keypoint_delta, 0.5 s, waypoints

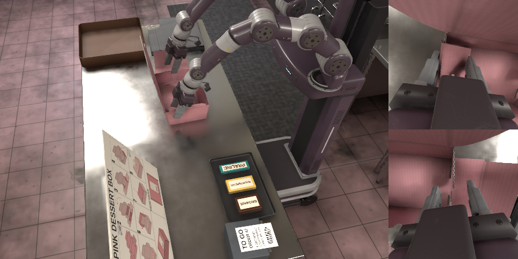R -92 986 1215, -29 95 -9, -50 -6 87, 51. L -64 1025 988, -39 92 -4, -22 -5 98, 51. Base. Camera 1086, 1 76 65, 100 -1 0

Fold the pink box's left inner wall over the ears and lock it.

R485492495590515571485502454 L499501500503501494501500503 B500500500
